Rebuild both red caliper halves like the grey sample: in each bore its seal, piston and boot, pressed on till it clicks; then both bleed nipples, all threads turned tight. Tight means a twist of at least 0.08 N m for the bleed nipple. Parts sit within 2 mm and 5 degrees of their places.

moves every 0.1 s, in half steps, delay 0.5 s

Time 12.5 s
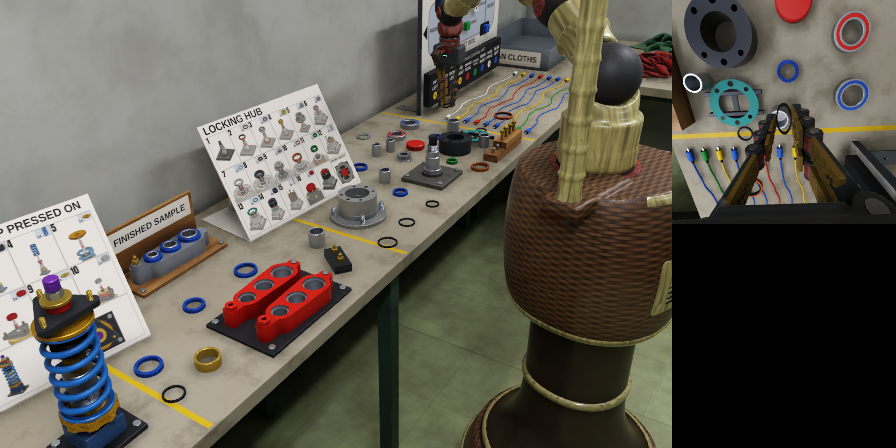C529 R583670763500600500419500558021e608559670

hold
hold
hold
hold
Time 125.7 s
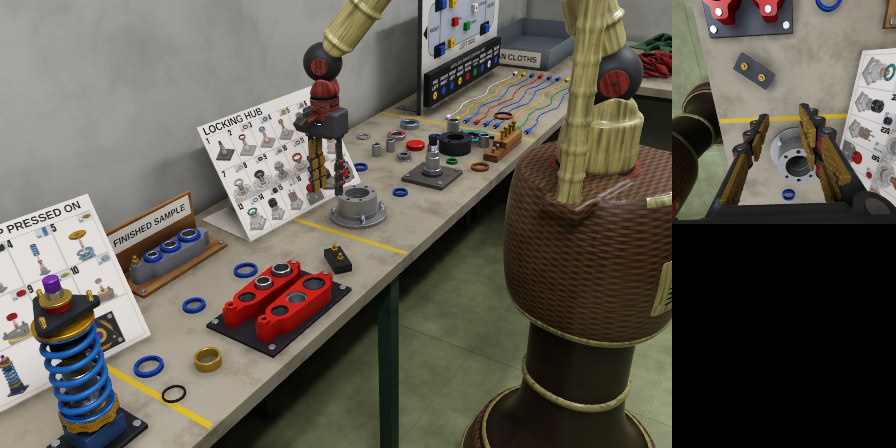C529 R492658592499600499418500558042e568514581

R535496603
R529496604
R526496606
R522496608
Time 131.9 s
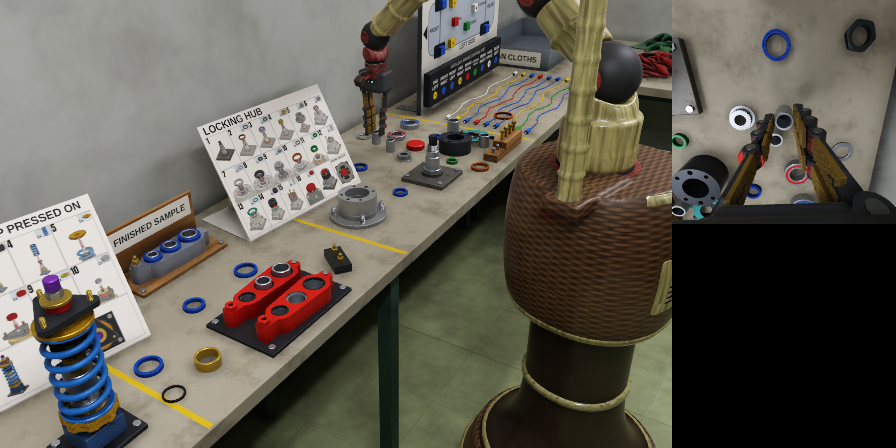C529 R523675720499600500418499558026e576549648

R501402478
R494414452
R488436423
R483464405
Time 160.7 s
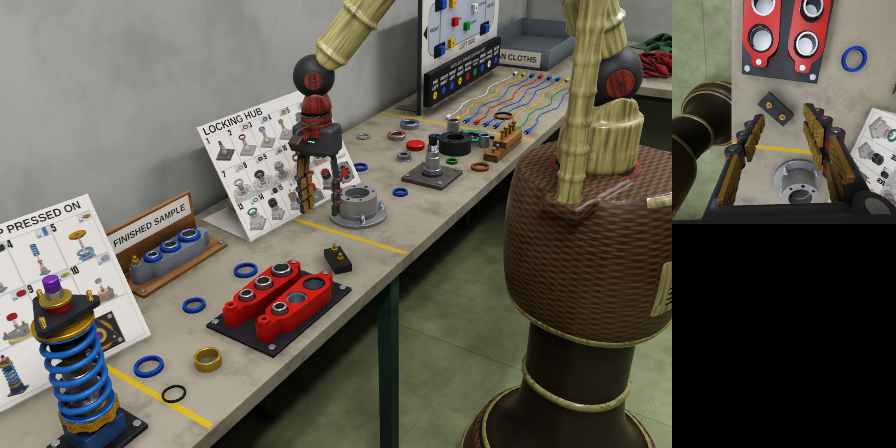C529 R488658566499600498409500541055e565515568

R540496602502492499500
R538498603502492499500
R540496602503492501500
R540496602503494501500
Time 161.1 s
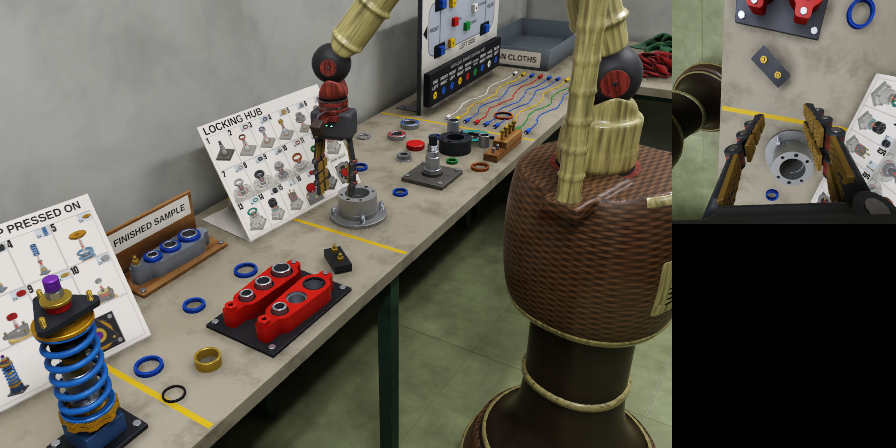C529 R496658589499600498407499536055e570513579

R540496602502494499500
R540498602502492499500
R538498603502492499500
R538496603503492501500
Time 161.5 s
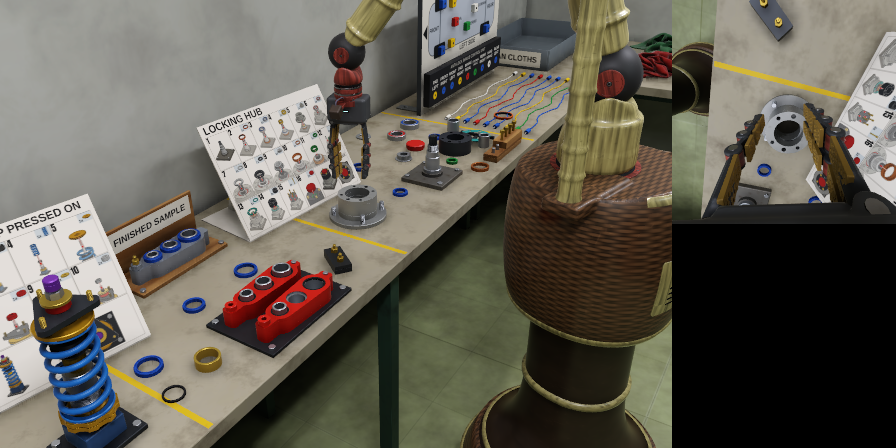C529 R504658612499600498405499530055e574512589

R538496603503492501500
R540496602502492499500
R538496603502492499500
R538496603503492501500
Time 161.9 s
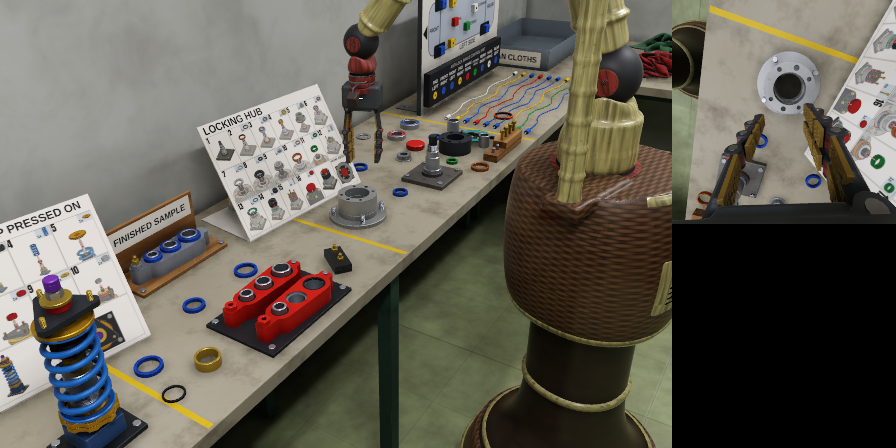C529 R513658634499600498403500525055e577513600

R538498603503492501500
R540498602502492499500
R540496602502492499500
R540496602503494501500
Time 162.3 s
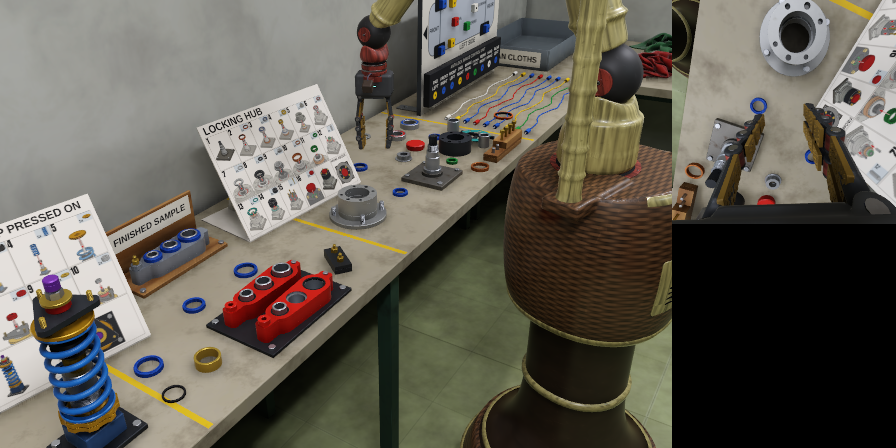C529 R521658657499600498402499519055e581515611

R541496601501494502500
R546498601501492502500
R549498599502492499500
R554498596502492499500
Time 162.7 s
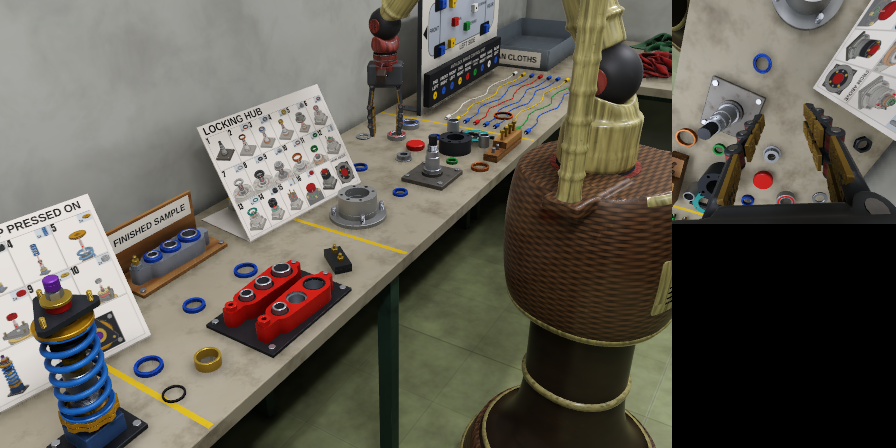C529 R529658680499600498401499512055e584519622

R556496595503492501500
R561496592503492501500
R564496588502492499500
R565496587502492499500
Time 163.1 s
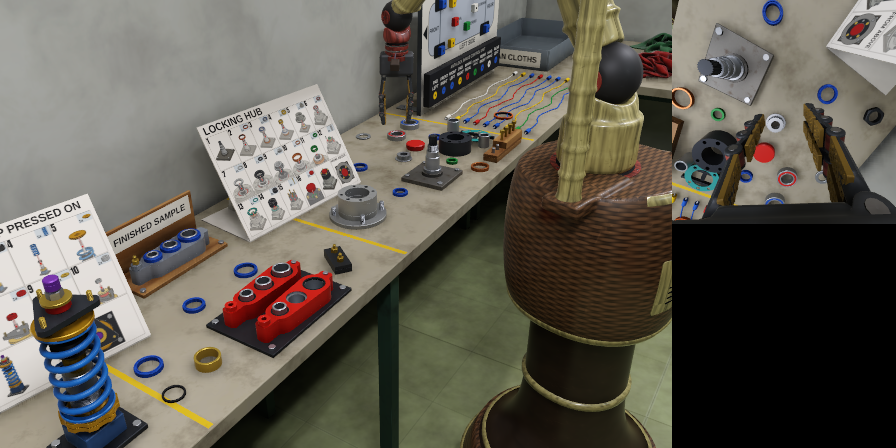C529 R539658702499600498400499507055e588525634

R569498585503492501500
R572498582503494501500
R572496582502494499500
R571496581502492499500
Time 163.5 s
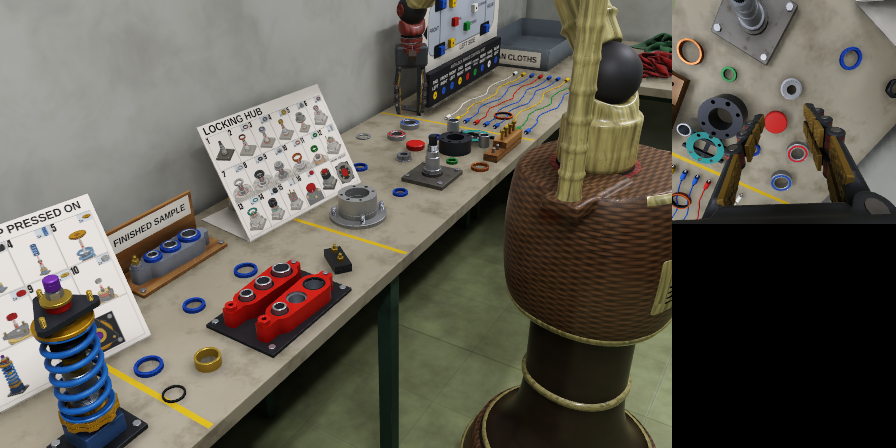C529 R552658723499600498400499501055e594531645

R571498581503492501500
R571502581503492501500
R569512577502492499500
R558540563502492499500
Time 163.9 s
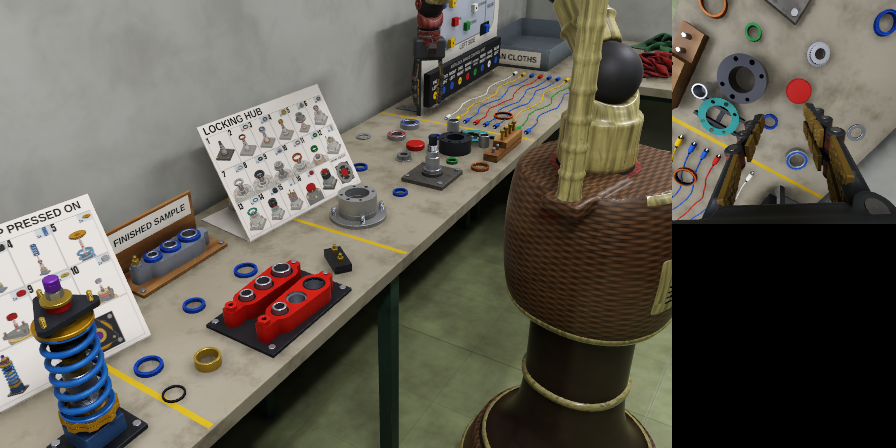C529 R567658741499600498400499495055e602539655

R544566548502492499500
R525574525502494499500
R507566507504496500500
R501542497504498500500
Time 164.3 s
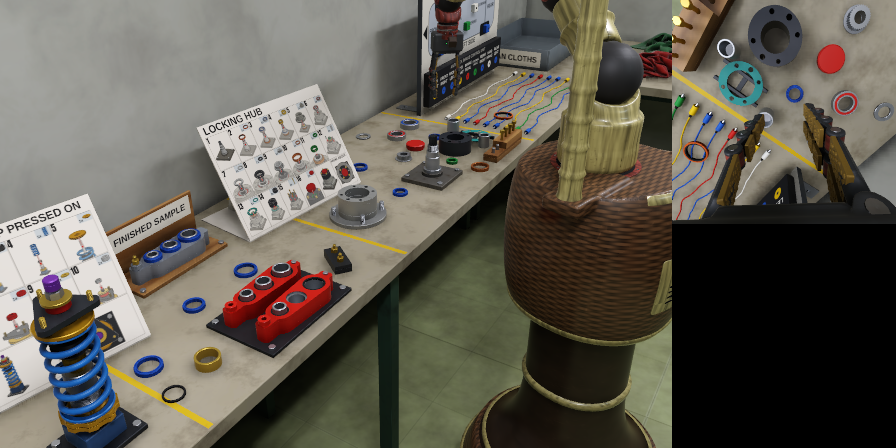C529 R583659760498600498401498489055e609551665

R499520494502498499500
Re496514509
hold
R501498497
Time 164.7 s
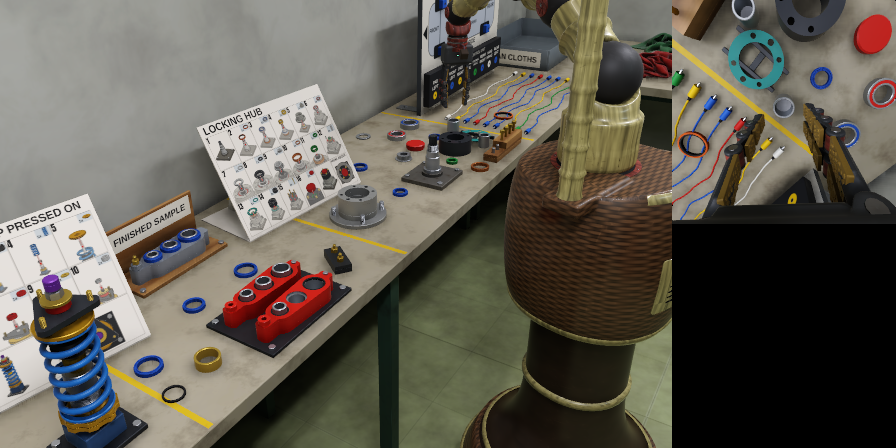C529 R589675767499600499401498484055e612565672

hold
hold
hold
R499494494
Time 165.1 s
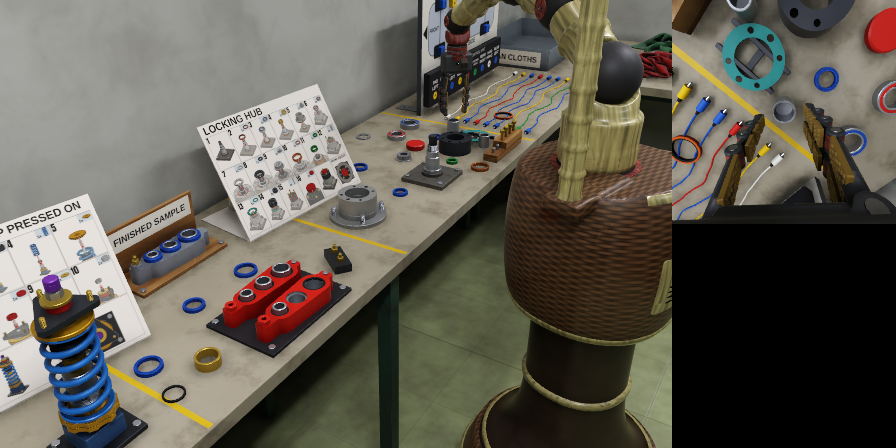C529 R589677767499600499401499483055e611566672

R497494492
hold
hold
R500496496
hold
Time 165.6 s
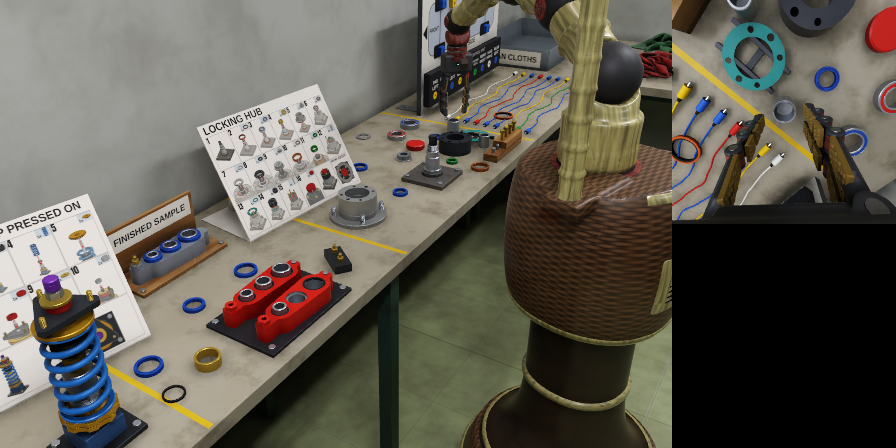C529 R589678767499600499401499484055e611566672

R500502496
R502522496
R502540496
R502534496
R499514498
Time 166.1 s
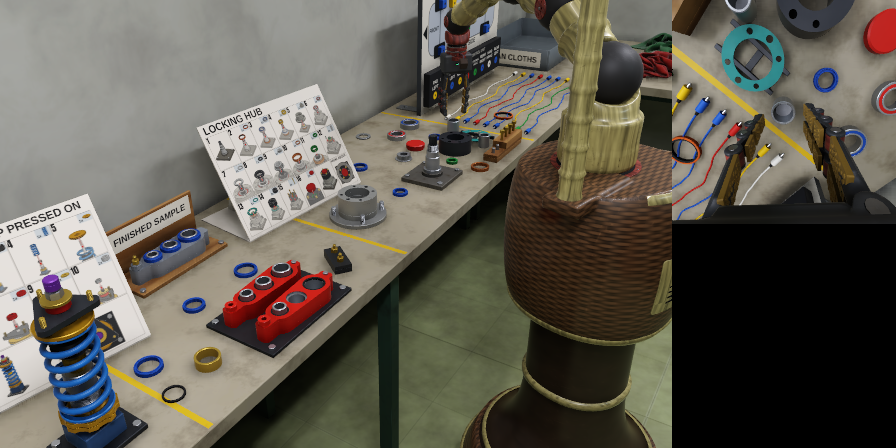C529 R589678767499600499401499483055e611566672

hold
hold
hold
R501496497501500502476
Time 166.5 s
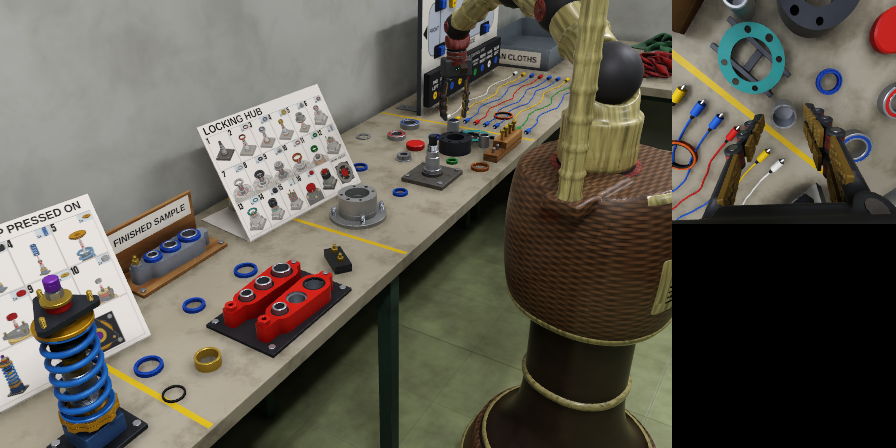C529 R589684766499600499401499484055e611570673

hold
hold
hold
hold
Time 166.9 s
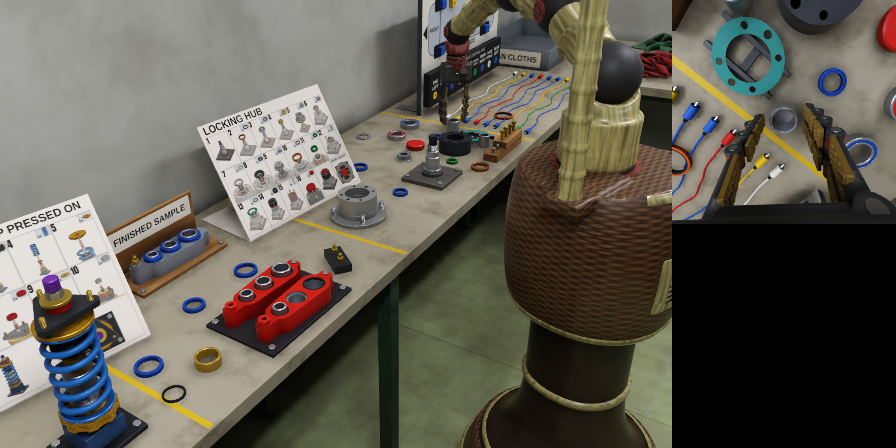C529 R589685766499600499401499483055e611571673

hold
hold
hold
hold
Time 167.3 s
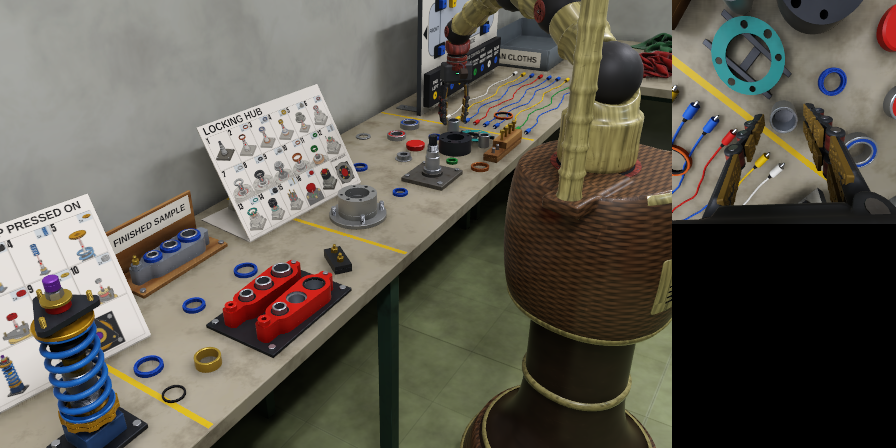C529 R589685767498600499401498483055e611570673

hold
hold
R500496496500500500490
R500494496
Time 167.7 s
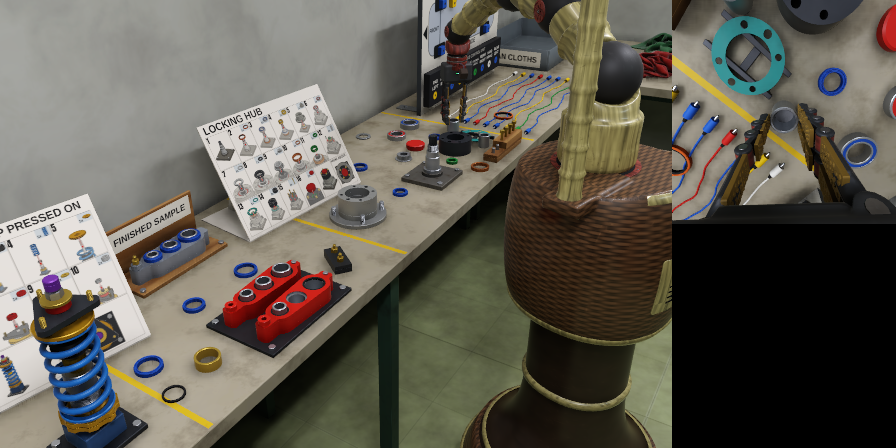C529 R589685767498600499401498483039e611570673

R500484496
R501468497
R501448497
R502440496
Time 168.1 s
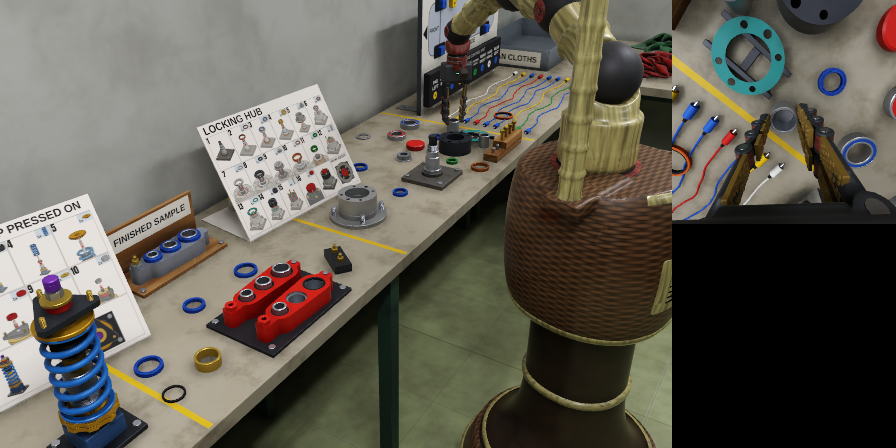C529 R589685767498600499401498484038e611570673

R501456497
hold
hold
hold
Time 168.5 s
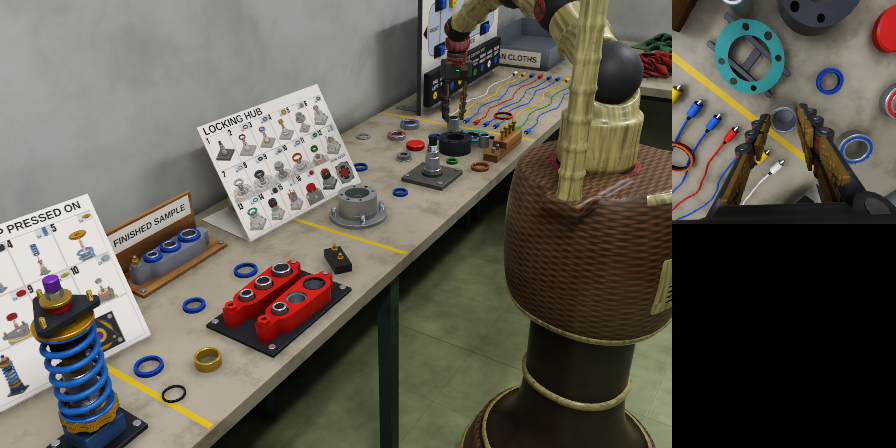C529 R589680766498600499401498483038e611567672

hold
hold
R501492494
hold
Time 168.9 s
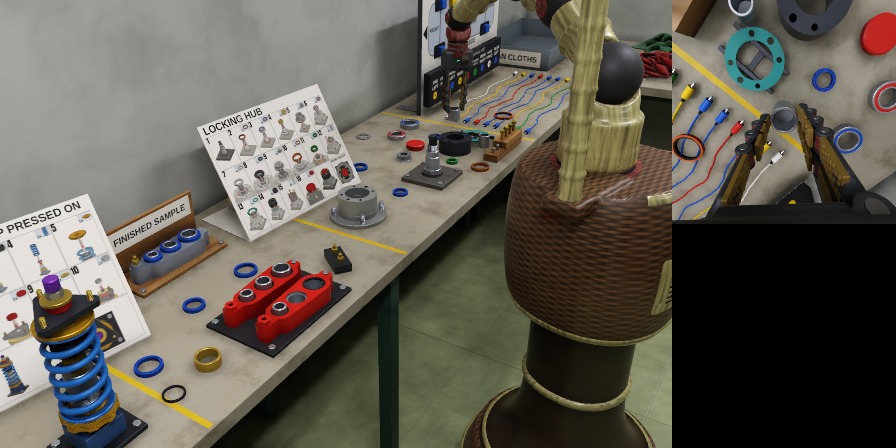C529 R589675766498600499401498484038e612564672

hold
R500490496
R500466496500502500500
R500436496500504500500
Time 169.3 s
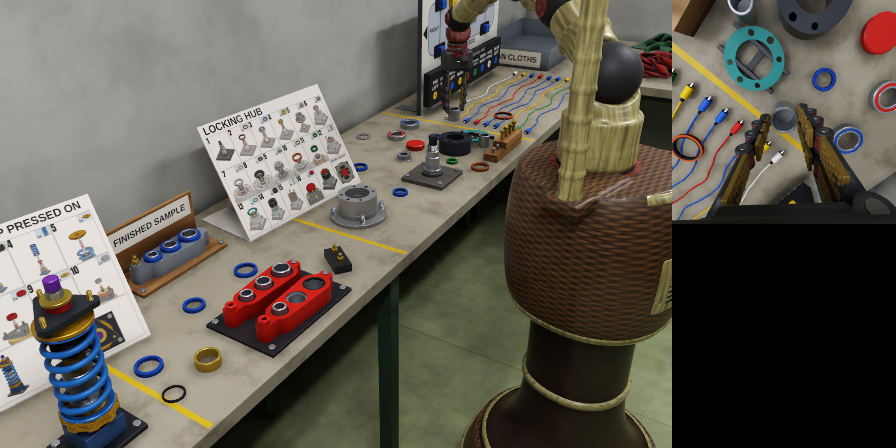C529 R589675766498600499401498484038e612564672

R496408490500506500500
R489400479500508500500
R473414456500508500500
R457436430499508498500
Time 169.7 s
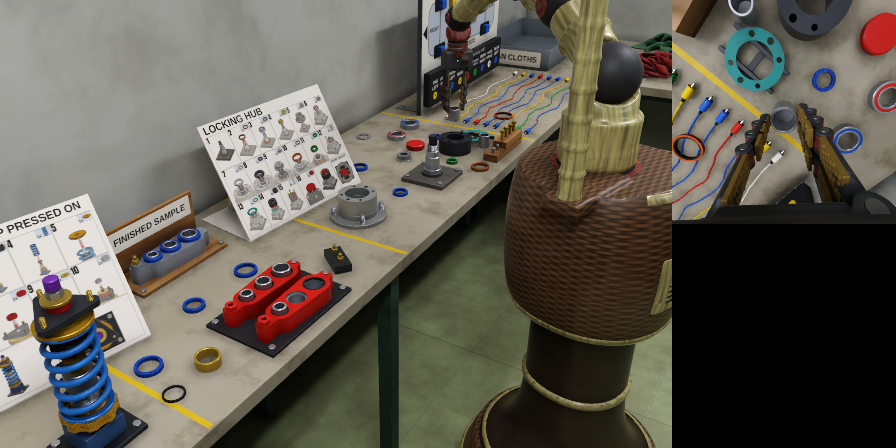C529 R589673766498600499401498484038e612562671

R447464415499508498500
R444482410499508498500
R443496408498508501500
R443494408498508501500
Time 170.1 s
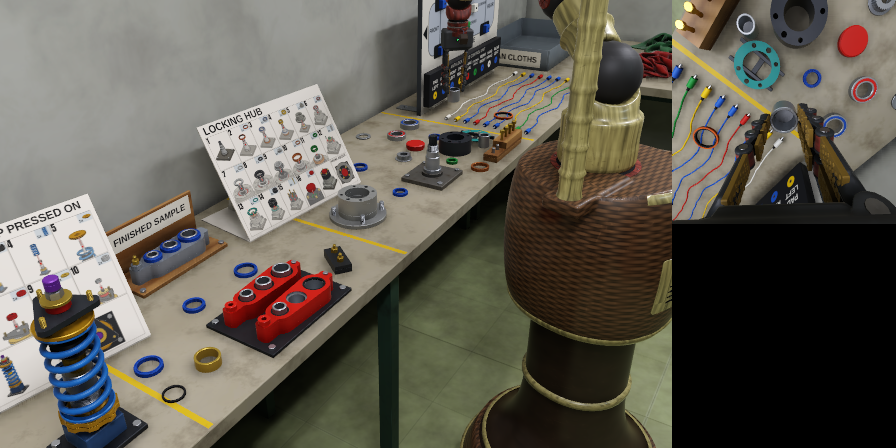C529 R587654762498600500401498489038e611548665

R445494407498508501500
R443494408498508501500
R443494408498508501500
R443496408497508499500
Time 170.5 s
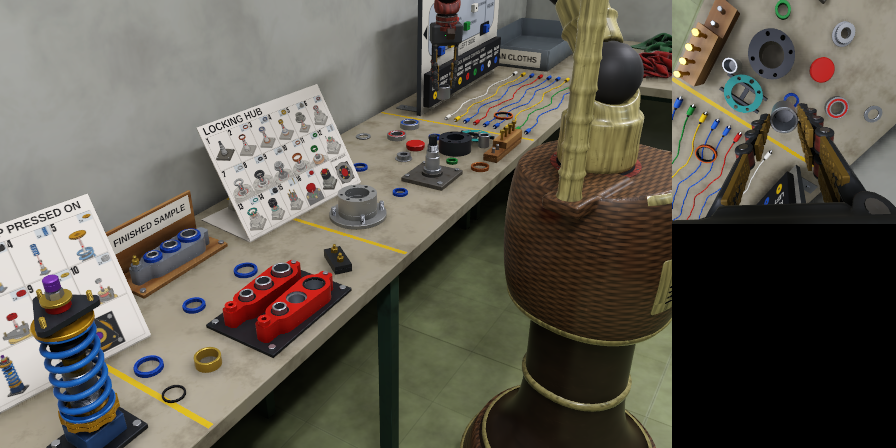C529 R574650743499600500400499495038e606533653

R442494409497508499500
R442496409498508501500
R443494408500508500500
R445496407498508501500
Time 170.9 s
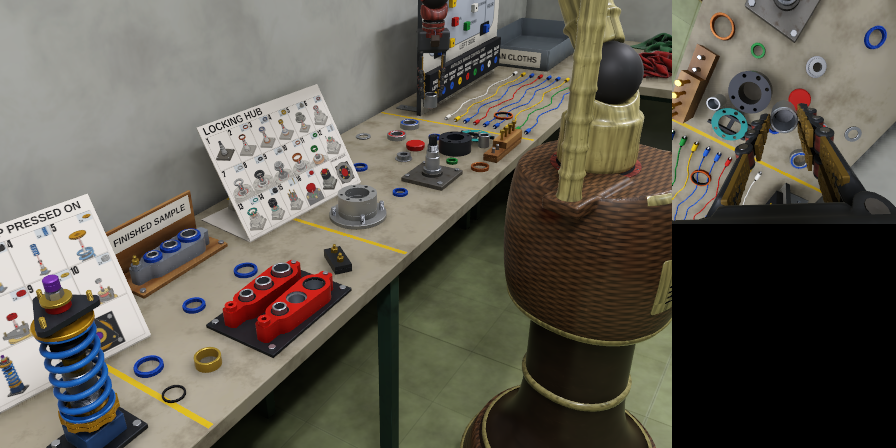C529 R562650724498600500400498502038e600524642

R443494408498508501500
R444496410498508501500
R444496410498508501500
R445496412498508501500
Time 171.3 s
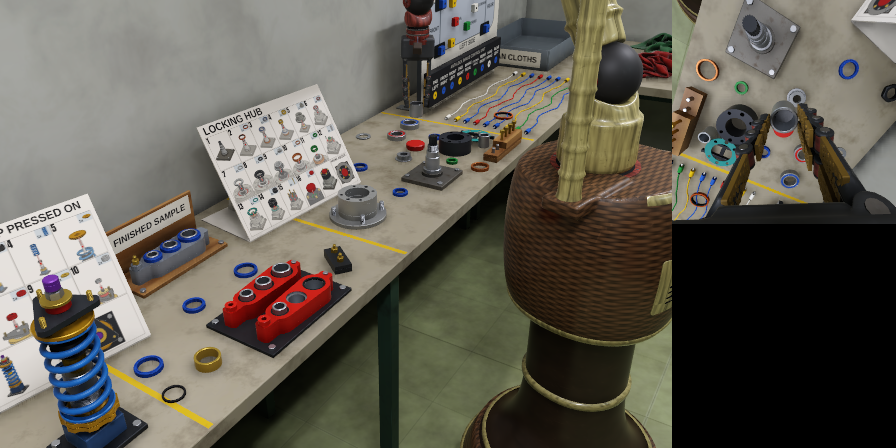C529 R549650704499600500400499508038e595518632

R447494410498508501500
R450496408498508501500
R452496407498508501500
R456496405498508501500
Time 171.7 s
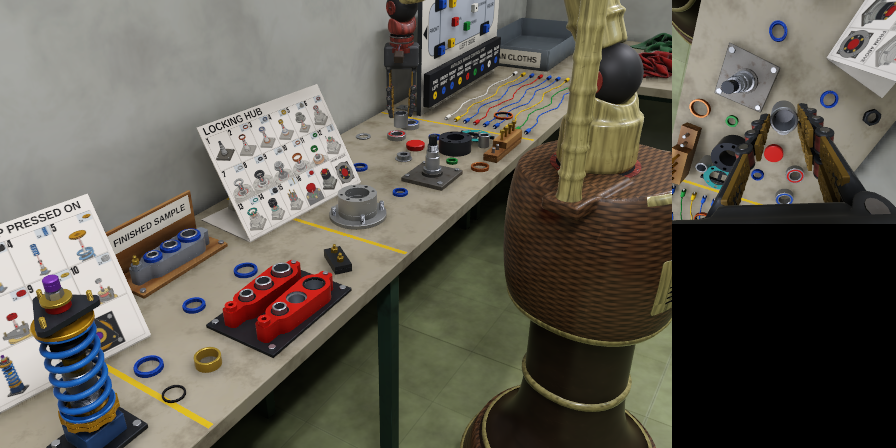C529 R536650684499600500401499514038e590514621

R458494406498508501500
R462494404498508501500
R462494404499508503500
R465496402498508501500
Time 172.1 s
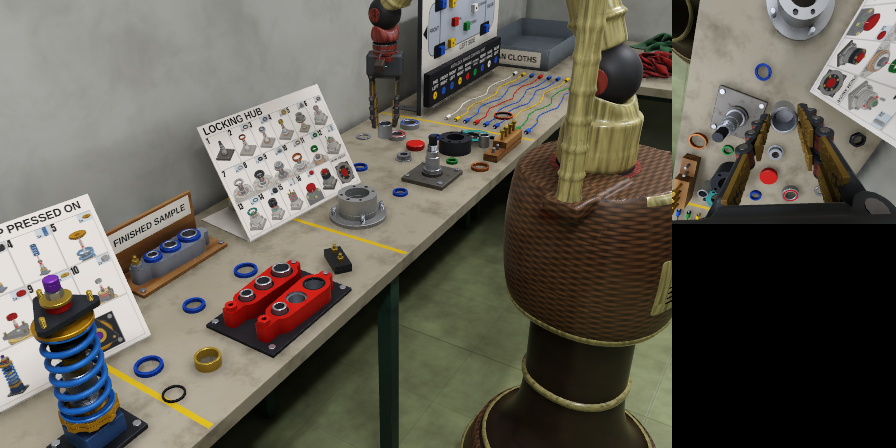C529 R524650664499600500402499520038e585512612

R469496400498508501500
R471496400498508501500
R475496398498508501500
R475494398498508501500
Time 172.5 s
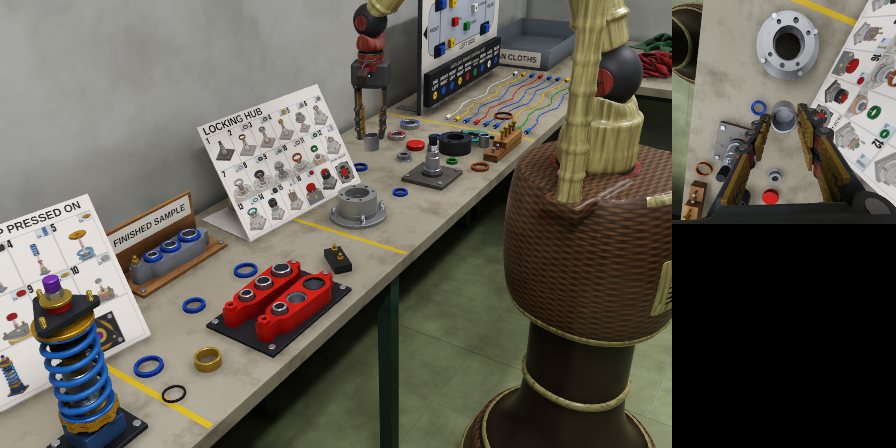C529 R514650643498600500404498526038e582509601

R475494398498508501500
R475496398498508501500
R476496400498508501500
R473496399498508501500
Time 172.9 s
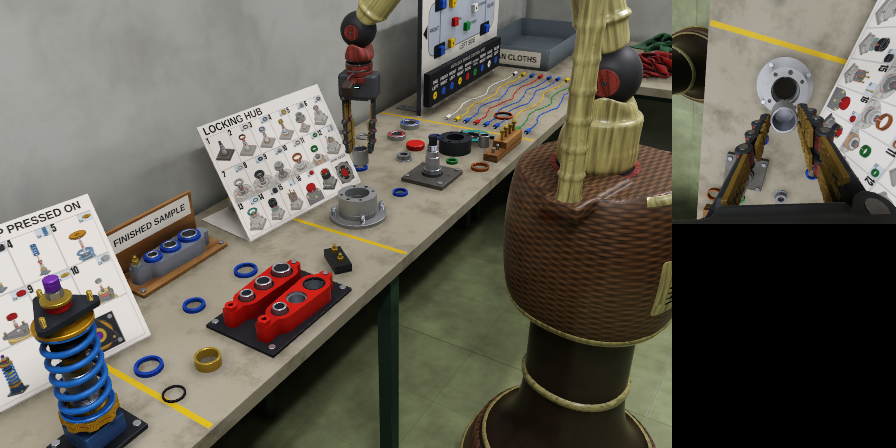C529 R507650621498600500405498532038e579508591

R473496399498508501500
R475494398500508500500
R475494398498508501500
R473494399498508501500
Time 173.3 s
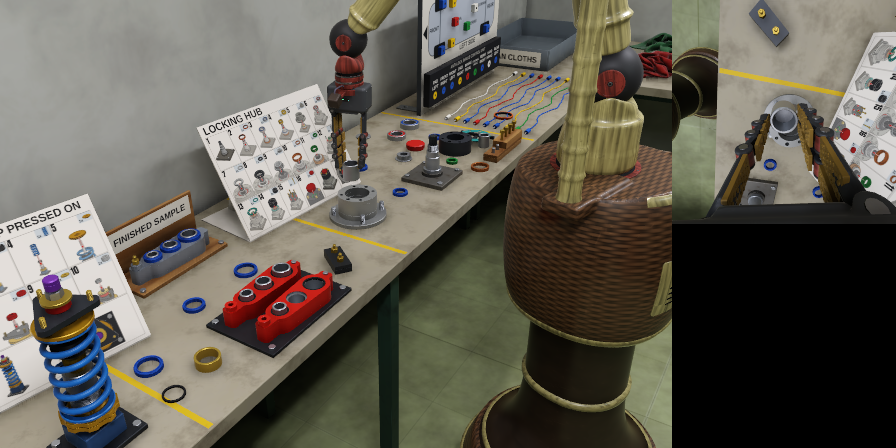C529 R501650598498600500408498538038e577508581

R473496399498508501500
R473496399498508501500
R473494399498508501500
R475496398498508501500
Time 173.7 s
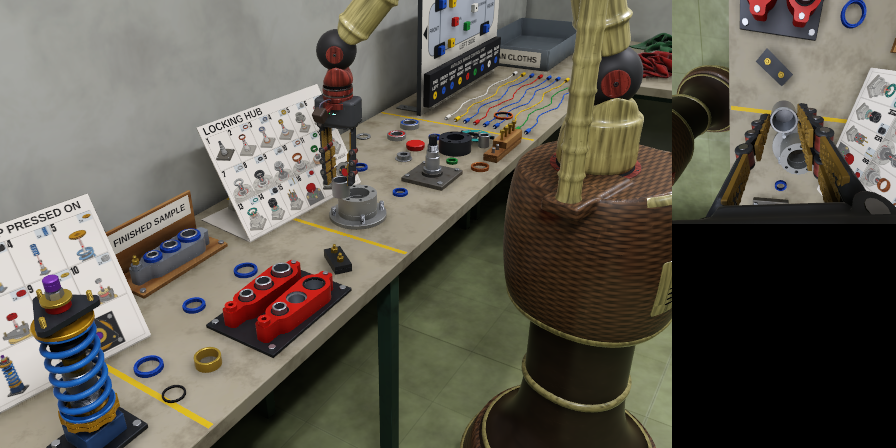C529 R495650576498600500410498544038e573509571

R475502398498508501500
R475512403498508501500
R477536418498508501500
R484562437498508501500
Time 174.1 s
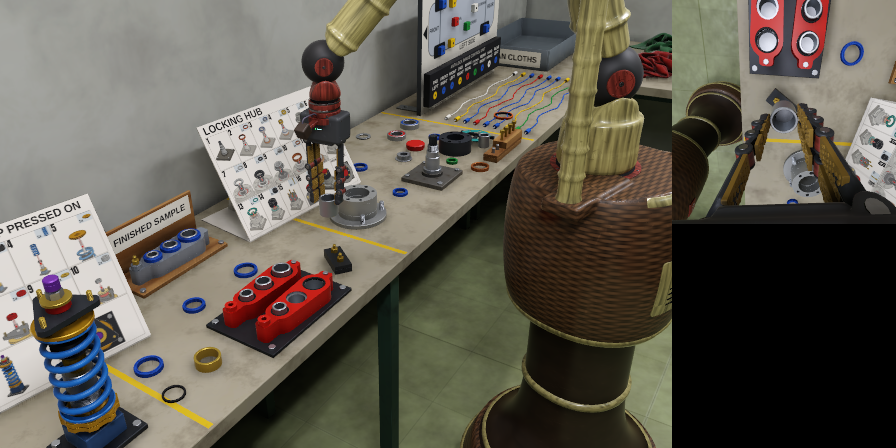C529 R488650553498600501413498549038e569511561

R493572466498506501500
R500564488498504501500
R503540501499504503500
R504520502499502503500
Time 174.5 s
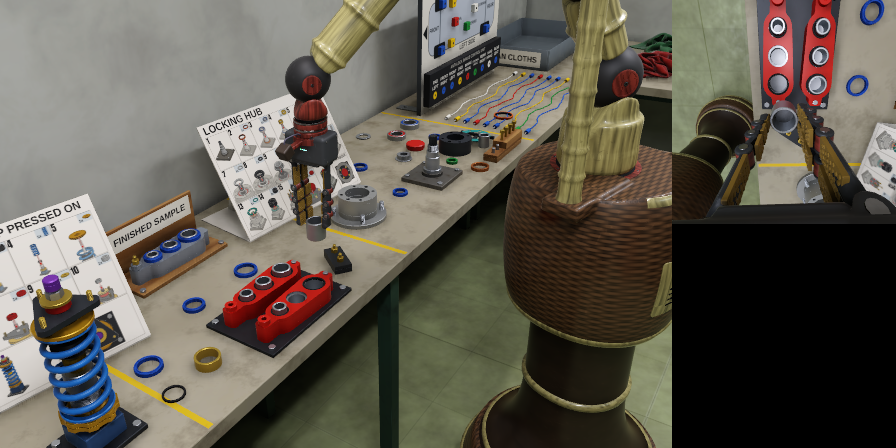C529 R482654532498600501416498555038e563517551

hold
hold
R503496501
hold
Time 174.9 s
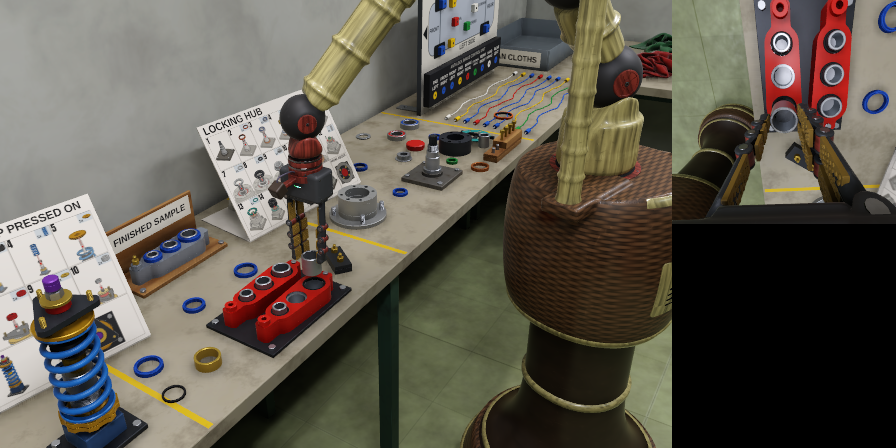C529 R481668528498600500418498558038e557526547

hold
hold
R504496502
R505496504
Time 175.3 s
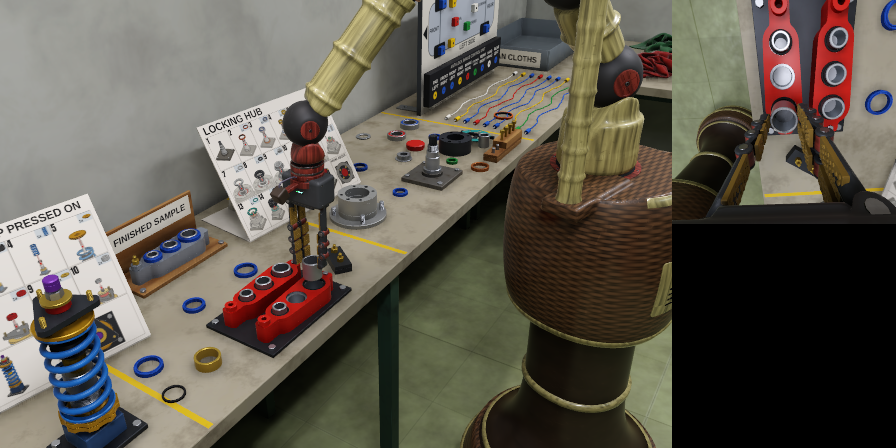C529 R481669528497600500418498558038e556526547

R505496504
hold
hold
hold
R502508499
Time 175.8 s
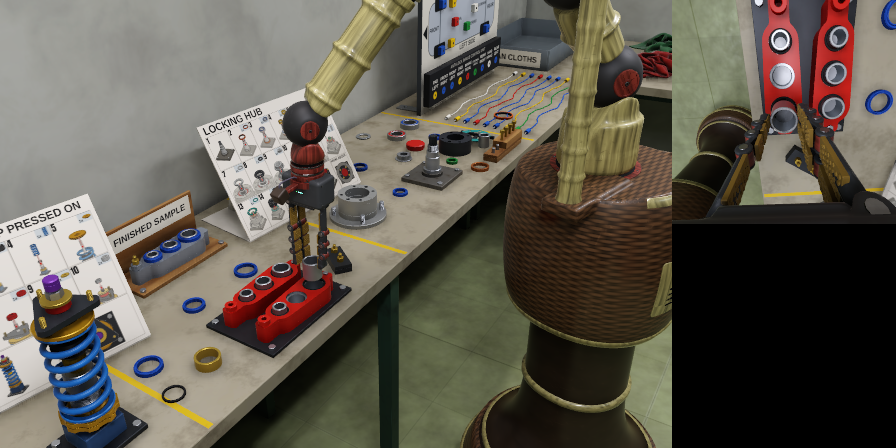C529 R481670528497600500418498558038e556526548

R503518501
R504520500
R502510499500498500500
R502504499500484500500
R503502501501470502500
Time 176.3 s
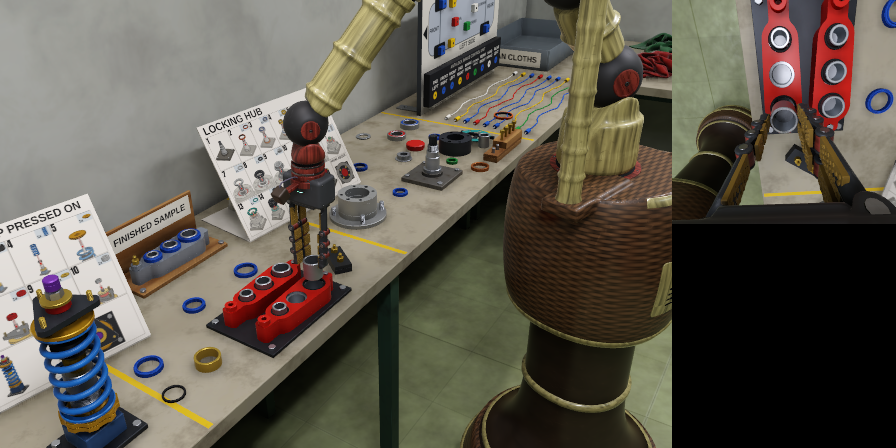C529 R481670528497600500418498558038e556527548

R503502501501466502500
R503502501500464500500
R503504501500462500500
R503502501500462500500
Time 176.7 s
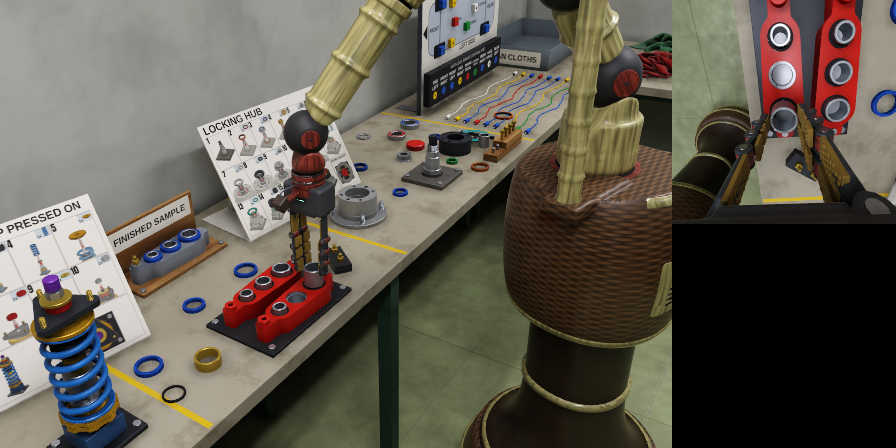C529 R481674528498600500417498556038e554529547

R503502501500464500500
R503504501500468500500
R504508500500494500500
R504512500500522500500
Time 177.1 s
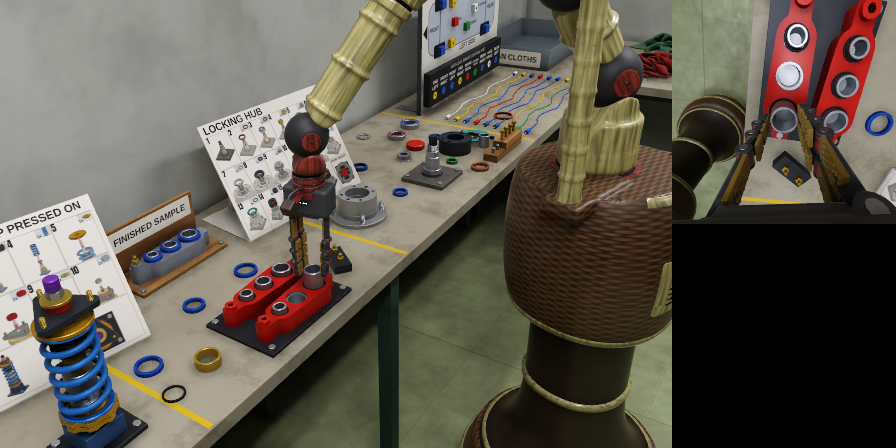C529 R481676528497600500405497532038e553530547

R504518500500536500500
R503520501500538500500
R504520500500538500500
R504522500500540500500
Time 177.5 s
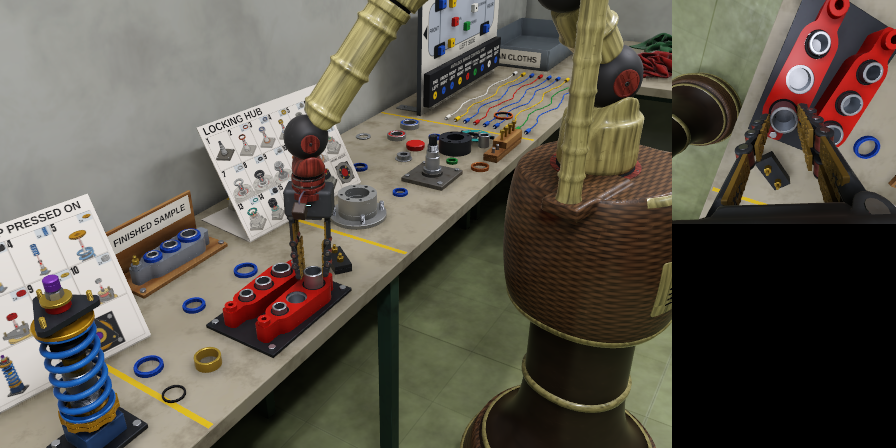C529 R481676528497600499400498509038e553531547

R503516501501538502500
R504518500501536502500
R504518500500524500500
R506518501500512500500
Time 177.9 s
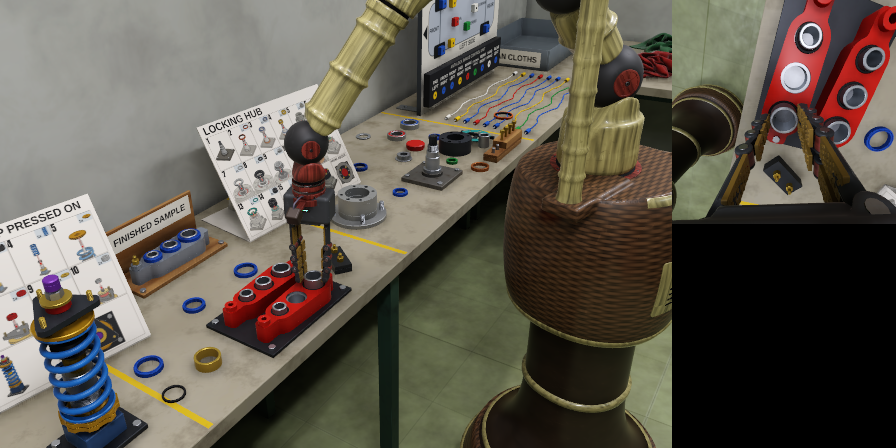C529 R481680528498600499406498533038e551533547

hold
hold
R504506500
R504498500501502502514
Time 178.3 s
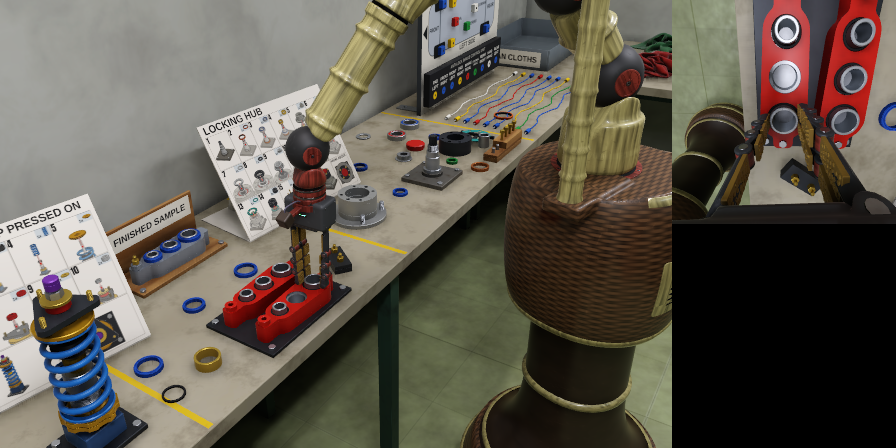C529 R481682528497600500417498555038e550534546

R504496500
hold
hold
hold
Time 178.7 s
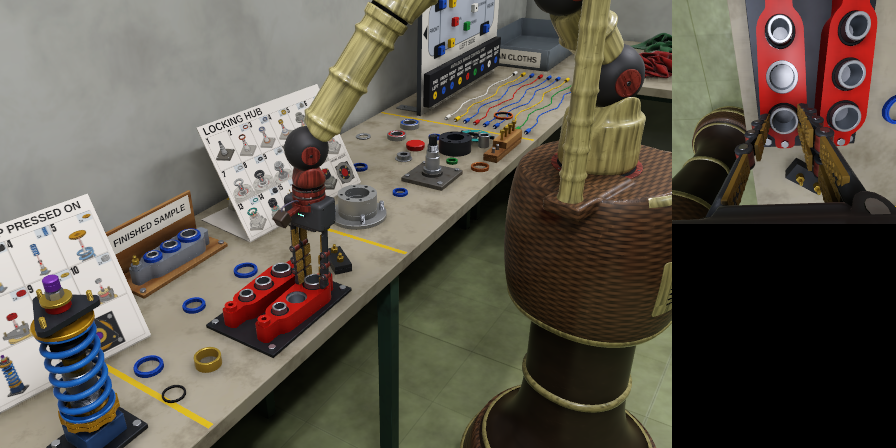C529 R481682528498600500418498557038e550534546

hold
R504494502
R503480501
R501464502500500500515
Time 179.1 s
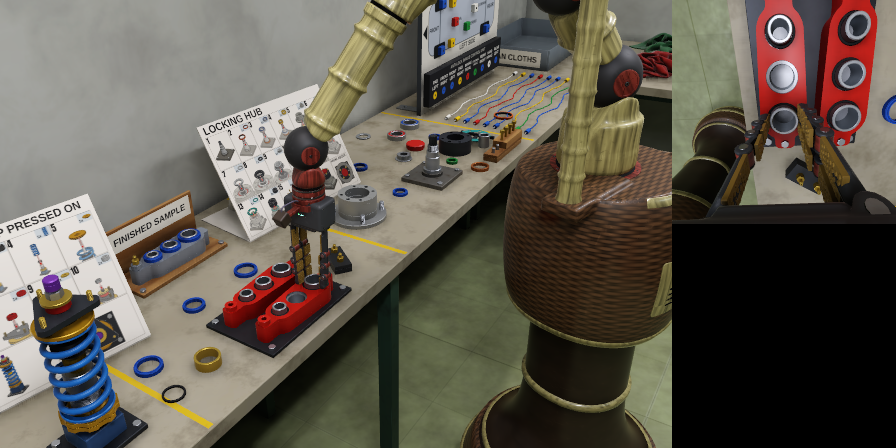C529 R481682528498600500418498558042e551534546

R489452509
R473450521
R449460539
R429476556
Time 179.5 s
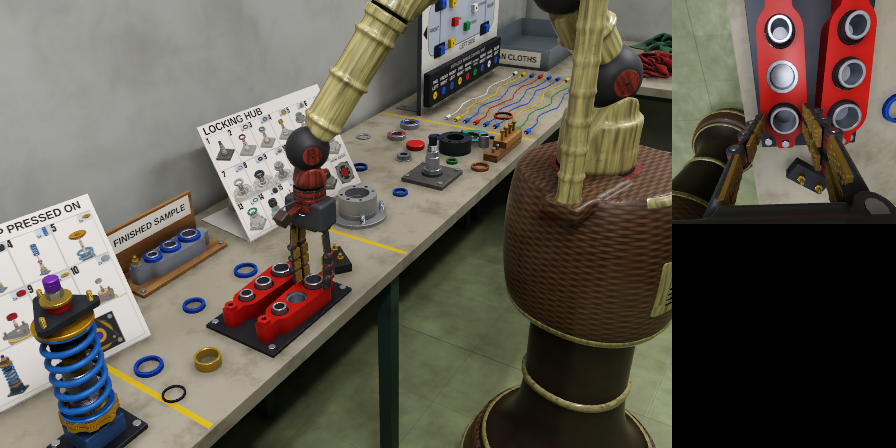C529 R481681528497600500419498558052e552533547

R417488563499500498500
R417494563
R420496564
R421500563
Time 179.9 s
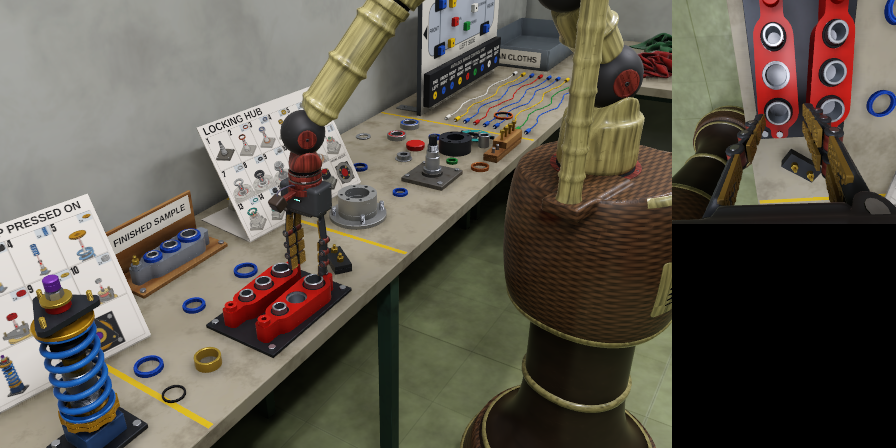C529 R477672532497600500418498558058e552530550

R424514559501500502500
R432532554
R453548538
R477554519501500502500
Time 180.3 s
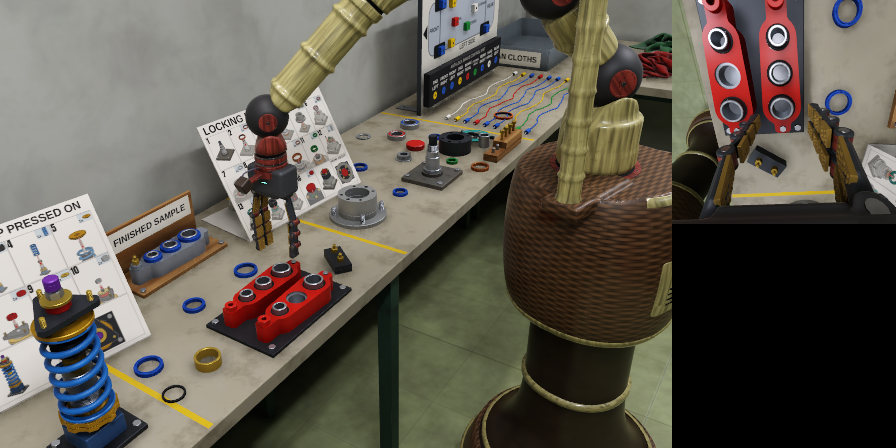C529 R459670545499600499418500558067e543539558

R494538506
R500516500
R503502501
R504500500500500500500
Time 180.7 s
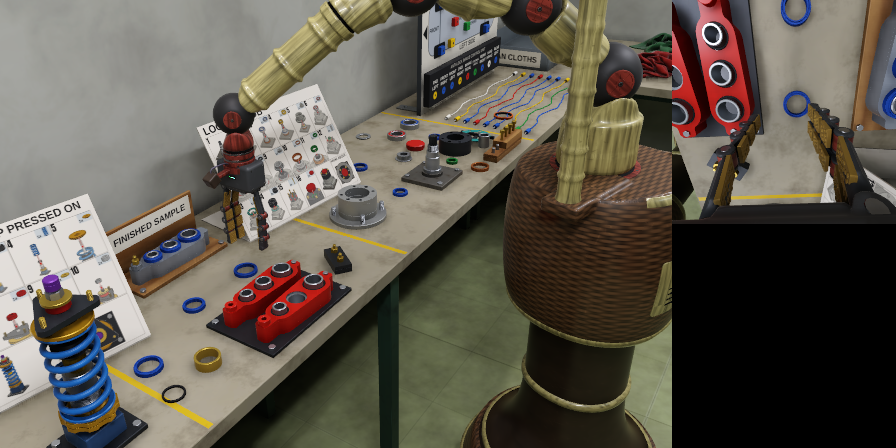C529 R442676558499600499418500558067e533553564

hold
hold
Re490506499
hold
